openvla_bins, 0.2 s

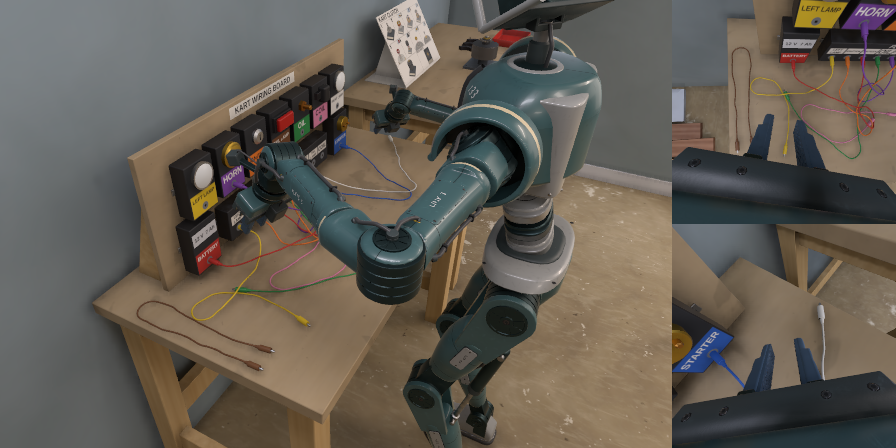R 157 -326 1777, -23 23 95, 94 -19 28, 28. L -165 -2 1033, -36 50 79, 69 -43 58, 28. Base. Camera 882, -1 -81 -59

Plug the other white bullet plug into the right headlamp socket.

150 120 157 128 142 138 64 128 128 128 128 128 128 64 128 128 128
